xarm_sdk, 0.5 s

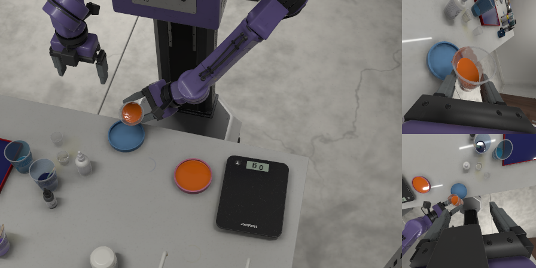R 533 -81 300, 0 0 -100, 0 -100 0, 94. L 459 0 71, 12 -80 -59, -52 -56 64, 53. Camera 1302 386 1359, -53 -12 -84, -23 97 1
right.set_servo_cartesian([533.2, -80.7, 299.9, 180.0, 0.0, 0.0])
right.set_gripper_position(850)
left.set_servo_cartesian([458.7, 0.3, 71.0, 132.7, -28.9, -15.6])
left.set_gripper_position(478)

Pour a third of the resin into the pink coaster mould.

right.set_servo_cartesian([533.2, -80.3, 300.0, 180.0, 0.0, 0.0])
left.set_servo_cartesian([446.4, -29.6, 71.7, 132.1, -28.6, -15.3])
left.set_gripper_position(464)
